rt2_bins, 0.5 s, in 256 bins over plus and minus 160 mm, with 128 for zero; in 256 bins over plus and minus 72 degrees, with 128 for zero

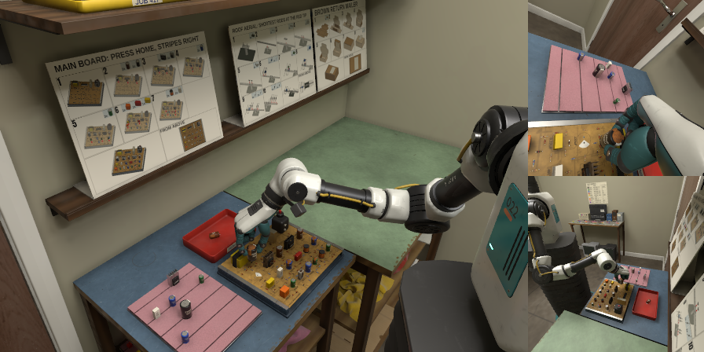R 447 -346 66, 0 0 -100, 91 42 0, 9, tips 15 30 124, 15 64 125, 7 44 68, -10 40 60, -21 39 55. Base. Camera 303 387 735, 13 -85 -52, -99 -16 1

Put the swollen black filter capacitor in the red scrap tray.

0 181 45 124 128 128 86 255 128 128 128 128 128 128 128 128 124 128 128 127 127 129 125 128 128 128
